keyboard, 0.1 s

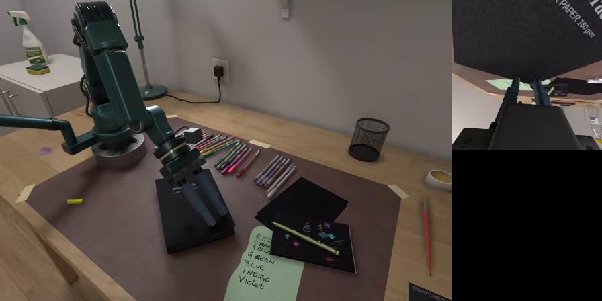R -29 395 357, 54 71 -45, 64 0 77, 24. Camera 434, -1 56 83, 100 2 0

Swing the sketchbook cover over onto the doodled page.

> a6 s5 e2 x1
